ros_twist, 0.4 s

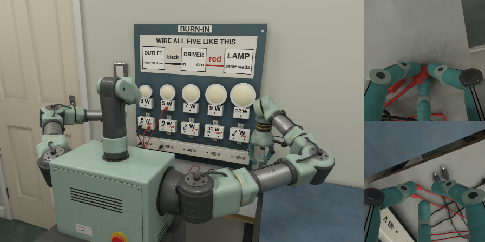R 509 -350 134, 12 -1 -99, -60 80 -8, 24, tips 0 -20 147, 17 10 147, -17 10 147. L 479 298 24, -15 -11 -98, -22 97 -7, 13, tips 0 14 146, 13 -7 146, -13 -7 146. Base. Camera -505 -367 583, 91 32 -28, 34 -94 2

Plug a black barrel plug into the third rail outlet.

right_twist: {linear: {x: 0.000, y: 0.000, z: 0.000}, angular: {x: 0.00, y: 0.00, z: 0.00}}
right_gripper: {position: 0.024}
right_thumb: {thumb_x: 0.000, thumb_y: 0.000, thumb_z: 0.000}
right_index: {index_x: 0.000, index_y: 0.000, index_z: 0.000}
right_middle: {middle_x: 0.000, middle_y: 0.000, middle_z: 0.000}
left_twist: {linear: {x: 0.000, y: 0.000, z: 0.000}, angular: {x: 0.00, y: 0.00, z: 0.00}}
left_gripper: {position: 0.000}
left_thumb: {thumb_x: 0.000, thumb_y: -0.026, thumb_z: -0.014}
left_index: {index_x: -0.038, index_y: 0.018, index_z: -0.027}
left_middle: {middle_x: 0.038, middle_y: 0.020, middle_z: -0.027}
cmd_vel: {linear: {x: 0.000, y: 0.000}, angular: {z: 0.000}}
